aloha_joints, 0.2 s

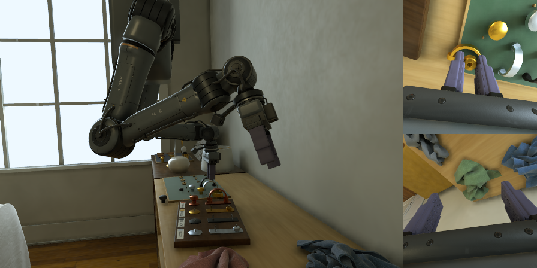R joints -24 5 30 139 -1 -99 0, 285 -480 327, 21 -39 -90, 42 86 -28, 94. L joints -17 -7 33 107 -68 -87 44, 263 332 105, -1 1 -100, -16 99 1, 21. Torso joints 603. Base. Camera 77 -1115 448, 10 99 -9, 99 -10 -3
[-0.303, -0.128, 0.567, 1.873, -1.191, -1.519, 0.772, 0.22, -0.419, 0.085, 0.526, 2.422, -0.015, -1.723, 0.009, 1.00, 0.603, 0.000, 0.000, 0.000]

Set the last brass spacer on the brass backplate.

[-0.329, -0.108, 0.380, 1.906, -1.188, -1.547, 0.783, 0.00, -0.419, 0.083, 0.527, 2.422, -0.014, -1.723, 0.006, 1.00, 0.603, 0.000, 0.000, 0.000]
